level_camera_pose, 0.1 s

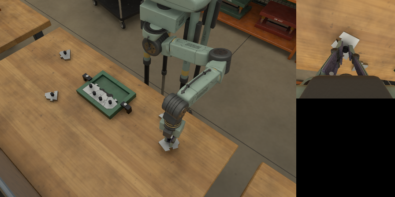R 91 895 452, 0 100 0, -87 0 49, 14. Base. Camera 963, 0 80 60, 100 0 0
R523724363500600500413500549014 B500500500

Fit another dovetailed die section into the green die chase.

R519716367500600500422500563000
